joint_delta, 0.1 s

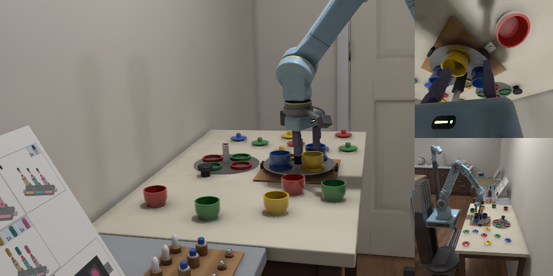R joints 0 18 -1 126 -11 43 19, 441 -3 946, -1 0 -100, 51 86 -1, 62. Torso joints 489. Base. Camera 267 1208 1287, 31 -92 -24, -95 -30 -6

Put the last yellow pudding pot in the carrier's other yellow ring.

R438512507476495513574500 B500500500
